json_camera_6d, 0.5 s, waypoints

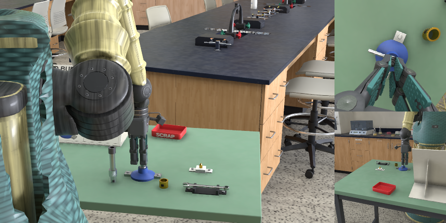R -90 149 1586, 0 95 32, -9 32 -94, 9. Camera 1575, 0 -95 -32
{"arm": {"position": [-0.090, 0.149, 1.586], "rotation": [0.996, 0.027, -0.084, -0.088, 0.322, -0.943], "gripper": 0.009}}

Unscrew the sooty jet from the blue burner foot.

{"arm": {"position": [-0.084, 0.151, 1.576], "rotation": [0.527, -0.270, 0.806, 0.850, 0.173, -0.498], "gripper": 0.006}}
